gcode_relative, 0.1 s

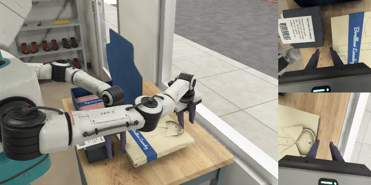R 709 -241 865, 27 6 -96, 92 -30 24, 46. L 369 -139 850, -3 -2 -100, 95 -30 -2, 46. Base. Camera -54 -691 1513, 62 61 -49, 70 -71 0

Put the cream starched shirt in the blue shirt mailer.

T1 G91 G1 X-6.5 Y-0.4 Z16.9 A0.5 B1.4 C-0.7 S50.0
T2 G91 G1 X-4.9 Y3.6 Z17.6 A0.0 B0.1 C-0.9 S49.9
